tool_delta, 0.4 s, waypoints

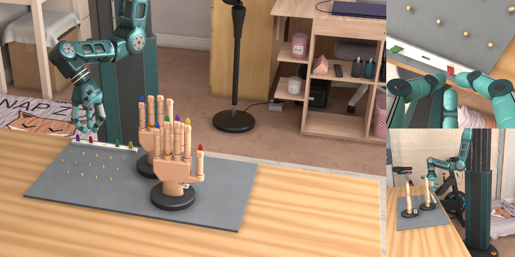R -314 870 1601, 0 100 0, -93 0 37, 15, tips 0 -16 153, 14 8 153, -14 8 152. Base. Camera 1792, 0 48 88, 100 -1 0

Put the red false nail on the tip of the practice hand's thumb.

R501496530499500486499i500500500m500500500 B500500500
